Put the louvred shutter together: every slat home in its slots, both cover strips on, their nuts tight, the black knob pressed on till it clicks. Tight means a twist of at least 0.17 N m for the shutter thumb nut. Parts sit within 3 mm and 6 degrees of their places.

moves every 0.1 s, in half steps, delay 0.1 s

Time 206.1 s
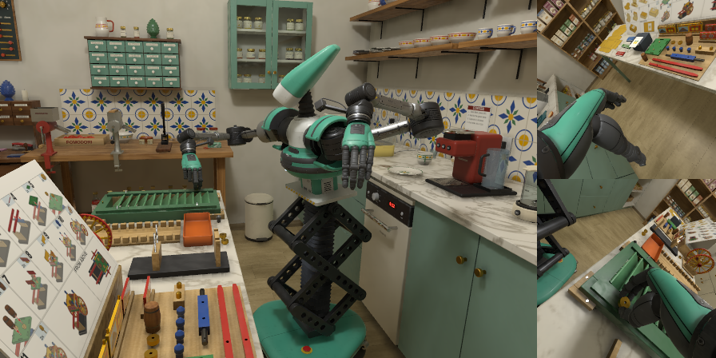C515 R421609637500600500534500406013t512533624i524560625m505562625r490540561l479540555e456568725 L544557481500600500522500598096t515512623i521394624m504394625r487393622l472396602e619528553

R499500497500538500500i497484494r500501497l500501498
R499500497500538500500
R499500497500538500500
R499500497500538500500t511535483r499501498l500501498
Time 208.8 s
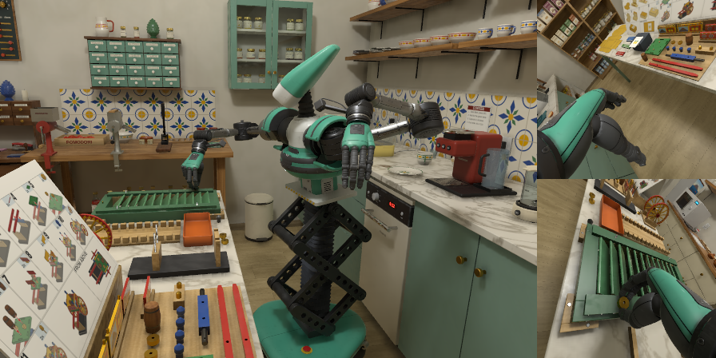C515 R421608637500600500470500404018t511530624i525562625m507564626r490543556l478541551e465563735 L544557481500600500522500598096t515512623i521394624m504394625r487393622l472396602e619528553

R513456468t502494500i500506500m500505500r500499501l500499501
R524470437t502492500i499508500m500507499r500499502l501498503
R534484413t502494500i499506500m500505499r500498506l500498505
R540494400m500502500r500499504
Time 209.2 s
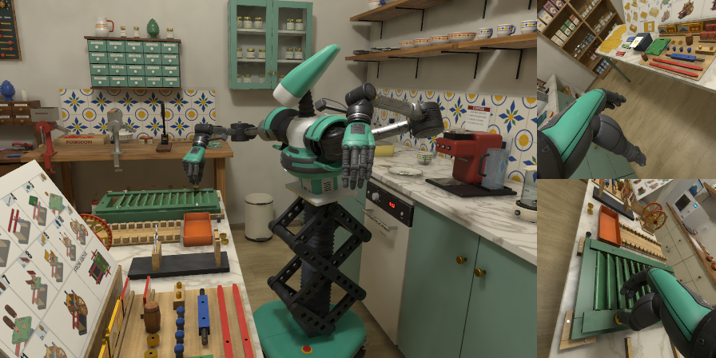C515 R424600628500600499470499405030t513524624i524569625m507569625r490542557l478540553e461564731 L544557481500600500522500598096t515512623i521394624m504394625r487393622l472396602e619528553

R544500393500502500500r500499507l500500502
R542500392t501500500r500499505l500501503e449524408
R542500392e453518404
R542502392r500500502e461514399
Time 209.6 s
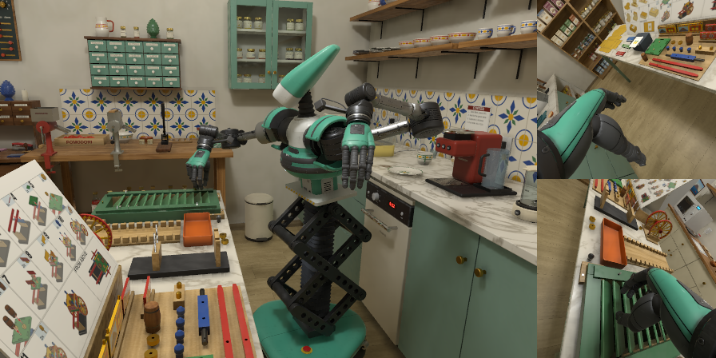C515 R432600607501600500469500405032t514523624i524570625m507570625r490540565l478540557e450570715 L544557481500600500522500598096t515512623i521394624m504394625r487393622l472396602e619528553

R544506393499502502500r500500501l501500501
R542506392499502502500
R543510395
R541512394l500499501
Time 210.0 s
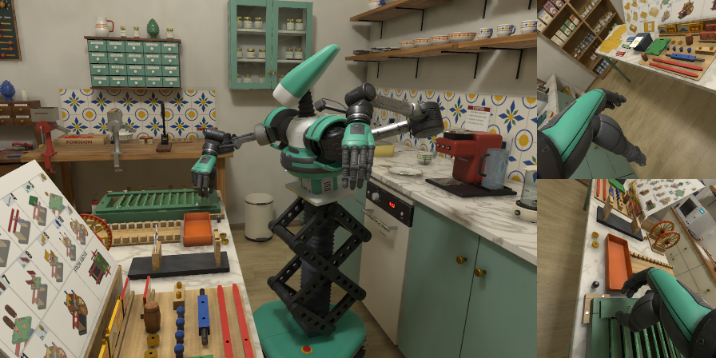C515 R441601585501600500468500405032t515523624i524570625m507570625r490540566l479540558e443573694 L544557481500600500522500598096t515512623i521394624m504394625r487393622l472396602e619528553

R543514395500502500500
R543514395
R541514394e513498398
R541516394e519494399
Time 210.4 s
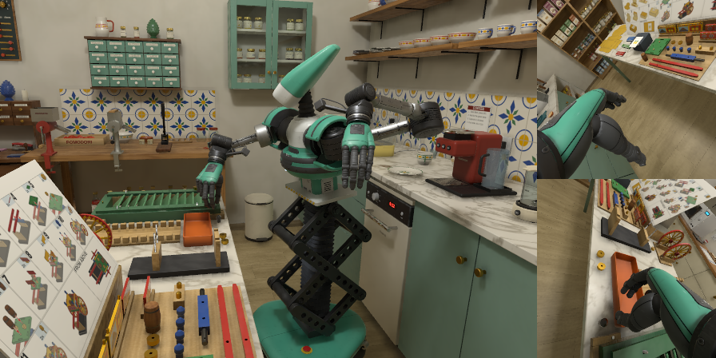C515 R449604564501600501468501405032t515523624i524570625m507570625r490540566l478539559e443575671 L544557481500600500522500598096t515512623i521394624m504394625r487393622l472396602e619528553

R539522397499502502500
R537530405
R529530426
R520526449
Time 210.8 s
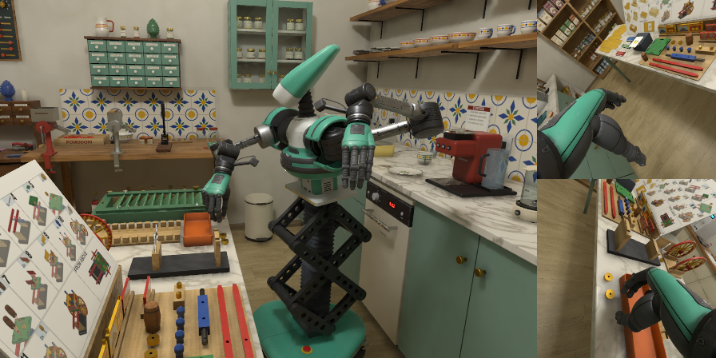C515 R457609544500600501467501406032t515523624i524570625m507570625r490540566l478539559e448574651 L544557481500600500522500598096t515512623i521394624m504394625r487393622l472396602e619528553

R508514475
R502506492
hold
hold
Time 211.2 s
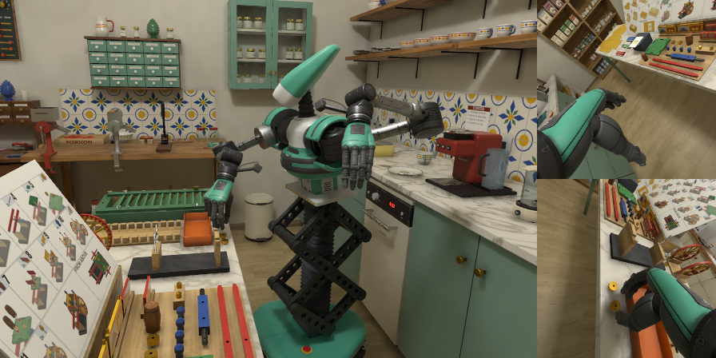C515 R459611539500600501467501406032t515523624i524570625m507570625r490540566l478539559e452575645 L544557481500600500522500598096t515512623i521394624m504394625r487393622l472396602e619528553

hold
R500514500
R500526500
R499534502
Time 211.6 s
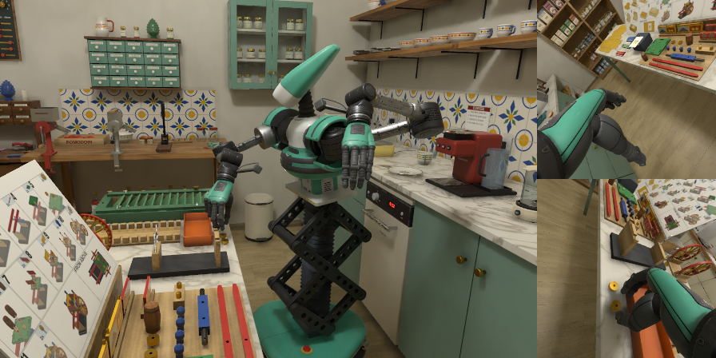C515 R459613539500600500467500406032t515523624i524570625m507570625r490540566l478539559e452576645 L544557481500600500522500598096t515512623i521394624m504394625r487393622l472396602e619528553

R497528501
R500526500
R500522500t500502500i500498500m500497500
R500514500t500504500i500496500m500495500
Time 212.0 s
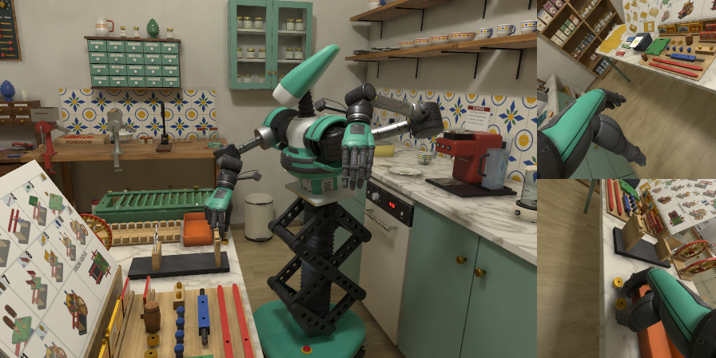C515 R459619539500600500467500406032t515523624i524570625m507570625r490540566l478539559e453578646 L544557481500600500522500598096t515512623i521394624m504394625r487393622l472396602e619528553

R500506500t500504500m500495500
R500500500t500504500i500496500m500495500
Rt500504500i500496500m500495500
R500498500i500496500m500495500
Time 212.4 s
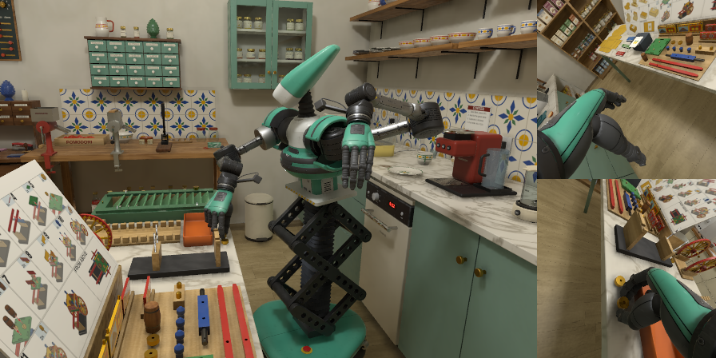C515 R459620539500600500467500406022t515528624i524566625m507564625r490540566l478539559e453579646 L544557481500600500522500598096t515512623i521394624m504394625r487393622l472396602e619528553

Rt500504500i500496500m500494499
Rt500499500i500496500m500499499
R500496500i500496500
R499474502t500505499i499499500m499497499
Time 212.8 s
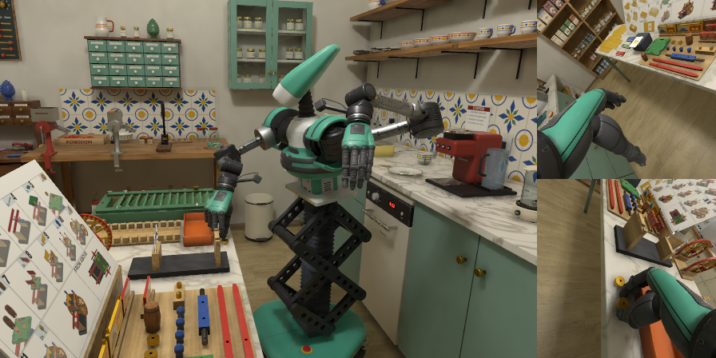C515 R459620539500600500467500406019t515528625i524562625m507561625r490540566l478539559e453579646 L544557481500600500522500598096t515512623i521394624m504394625r487393622l472396602e619528553

R494450506t501513497i499498499m499494498r500500497l501501498e488474504
R476428520500504500500e479466515
R454426537500506500500t501512497i499496498m500494498r500500497l501501497e471468532
R433444553500508500500t501512497i499494498m500493498r500500497e470480550
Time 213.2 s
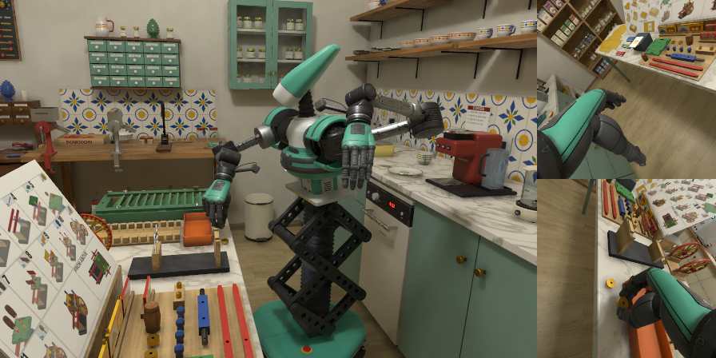C515 R456610542500600500465500406016t515530624i524562625m506561625r490540564l479540557e451575647 L544557481500600500522500598096t515512623i521394624m504394625r487393622l472396602e619528553

R418470565500508500500t501514496i499493498m500492497r500500497l500500498e471490562
R412486571501508498500t501516495i499493498m500492496r500500497l500500498e474496569
R411492572500508500500r500500497l500500498e477498568
R412494571500508500500t500511497i499495499m500494498l500501498
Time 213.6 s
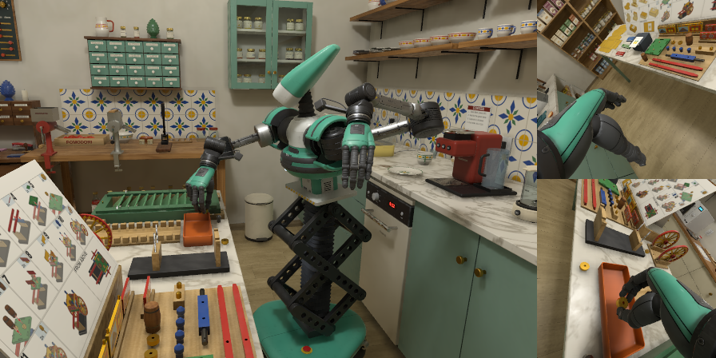C515 R440604554500600500460500408015t515531624i524562625m506560625r490540560l479540555e445573659 L544557481500600500522500598096t515512623i521394624m504394625r487393622l472396602e619528553

R411492570500510500500r500501497l500501498
R411492570501510498500l500501498
R411492570500510500500m499493497l500501498
R411492570500508500500r499501499
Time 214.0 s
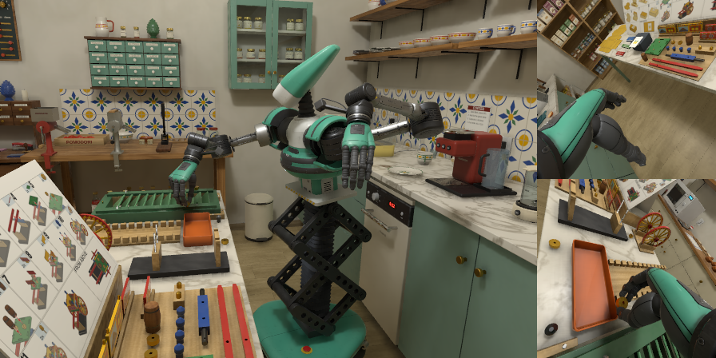C515 R422602569501600500454500411016t515530624i524562626m507560626r490541557l478541552e442572672 L544557481500600500522500598096t515512623i521394624m504394625r487393622l472396602e619528553

R412492571500508500500
R411492570502510501500e496486545
R411494570502510501500r500501499e498486541
R411494570500510500500e499488537
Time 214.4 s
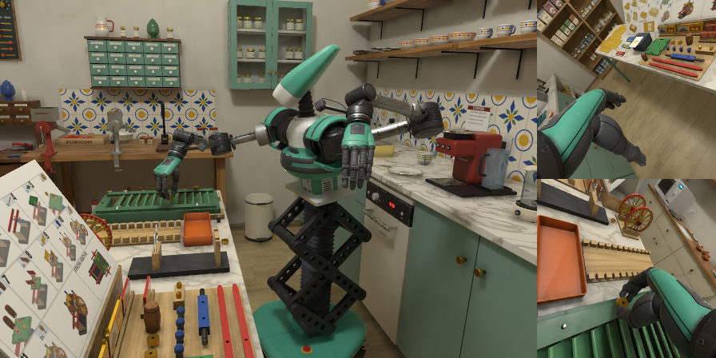C515 R404601583500600500449500414016t515530624i524562626m506560625r490542557l478542551e441571682 L544557481500600500522500598096t515512623i521394624m504394625r487393622l472396602e619528553

R412496571500510500500e500492531
R411498570500510500500t500512497i499494498m500493497r500501499e501492526
R411496570500508500500t500514495i499493497m500492496
R410498571500508500500t500512497i499494498m500493497
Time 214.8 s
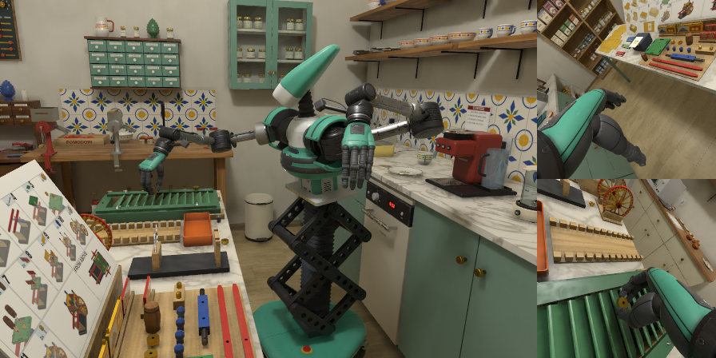C515 R386601597500600500443500418016t515530624i524562625m506560625r490543556l478542551e441569688 L544557481500600500522500598096t515512623i521394624m504394625r487393622l472396602e619528553

R410496571499510502500t500514496i499494498m500492497
R411496570499510502500t500516495i499493498m500492496
R412496568502510501500
R414500567502508501500
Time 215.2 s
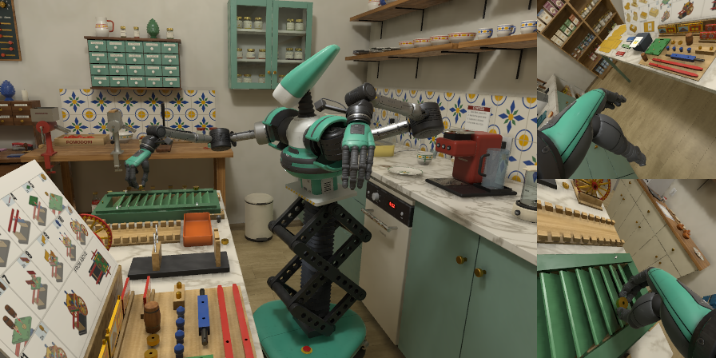C515 R368600611501600499438500421015t515530624i524561625m507560625r490543556l478542551e441567689 L544557481500600500522500598096t515512623i521394624m504394625r487393622l472396602e619528553

R419504563499508502500
R433508553499508502500
R452508536
R475506518
